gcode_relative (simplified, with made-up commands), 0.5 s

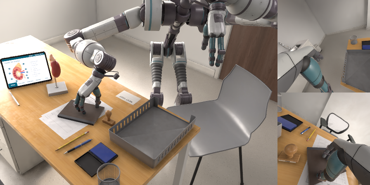R 640 -537 32, 1 0 -100, 57 -82 0, 56, tips 24 17 154, 29 93 155, 6 94 154. L 739 -19 389, 0 0 -100, -100 0 0, 119, tips 22 14 152, 30 -130 154, 6 -130 154. Camera 1659 -387 839, -82 8 -57, 6 100 4

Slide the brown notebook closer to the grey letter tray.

T1 G91 G1 X0.3 Y0.6 Z15.0 A0.0 B0.0 C0.0 S46.5
T1 M100 (thumb) -1.8 13.1 -1.5
T1 M100 (index) 0.1 2.9 -0.9
T1 M100 (middle) 0.0 1.4 -0.2
T2 G91 G1 X-10.8 Y-23.6 Z-6.7 A-3.4 B-2.4 C-0.9 S111.2
T2 M100 (thumb) 0.0 -7.2 1.1
T2 M100 (index) 0.0 7.4 1.1
T2 M100 (middle) 0.0 8.1 0.0
